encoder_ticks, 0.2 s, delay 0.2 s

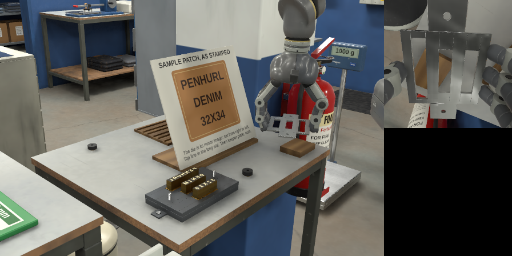R joints 58 17 11 140 -13 26 -39, 298 -251 93, 2 0 -100, 99 -15 2, 95, tips 0 -64 176, 30 54 178, 0 54 178, -30 54 178. Torso joints 792. Base. Camera 418 760 446, 11 -93 -35, -99 -12 1
2704,2245,2175,3639,1896,2344,1608,95,0,-64,176,30,54,178,0,54,178,-30,54,178,792,0,0,2048

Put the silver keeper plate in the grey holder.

2686,2240,2226,3642,1861,2353,1511,80,0,-47,176,30,45,178,0,46,178,-30,46,178,792,0,0,2048
